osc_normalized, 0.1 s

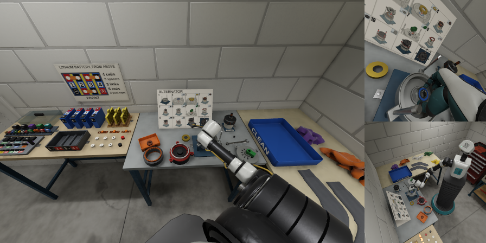R 415 -533 86, 1 -2 -100, 57 -82 2, 21, tips 15 22 124, 15 70 125, 7 44 63, -10 42 56, -22 42 51. Base. Head -37 41. Camera 58 -56 733, 60 -45 -66, -60 -80 0

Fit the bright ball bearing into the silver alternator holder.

[0.004, -0.007, -0.009, 0.000, 0.000, 0.000, 0.89, 0.000, 0.000, 0.000, 0.000, 0.000, 0.000, 0.000, 0.000, 0.000, 0.000, 0.000, 0.000, 0.000, 0.000, 0.000, 0.000, 0.000, 0.000, 0.000, 0.000]
